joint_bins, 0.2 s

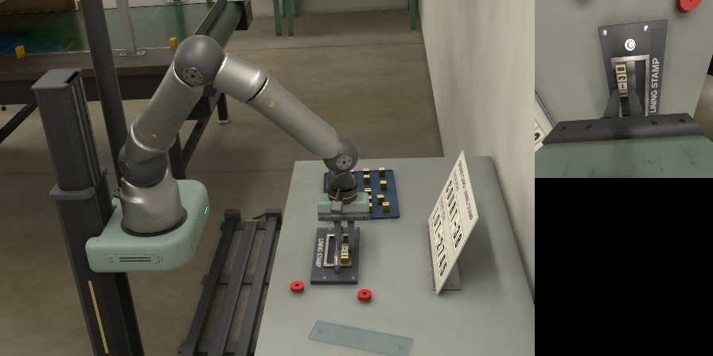R joints 40 36 36 111 -31 43 105, 510 -96 37, 0 0 -100, -100 1 0, 15. Torso joints 463. Base. Camera 596 -1552 977, -15 87 -46, 99 12 -9

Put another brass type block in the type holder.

128 128 128 128 128 128 128 69 128 128 128 128
